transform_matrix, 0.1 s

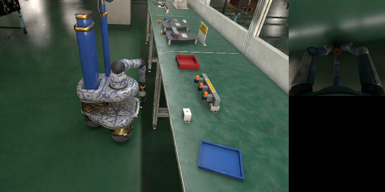R 249 418 18, 0 0 -100, 57 82 0, 19, tips 0 -16 146, 17 9 145, -15 9 145. Base. Camera 311 -1390 1362, -1 82 -57, 100 5 4
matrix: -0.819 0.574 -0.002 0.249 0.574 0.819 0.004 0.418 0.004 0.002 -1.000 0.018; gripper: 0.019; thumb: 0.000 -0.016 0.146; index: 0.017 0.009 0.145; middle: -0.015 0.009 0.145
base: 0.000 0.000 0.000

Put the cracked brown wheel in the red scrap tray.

matrix: -0.819 0.574 -0.002 0.249 0.574 0.819 0.004 0.418 0.004 0.002 -1.000 0.033; gripper: 0.005; thumb: 0.000 -0.002 0.138; index: -0.003 -0.001 0.134; middle: 0.004 -0.001 0.134
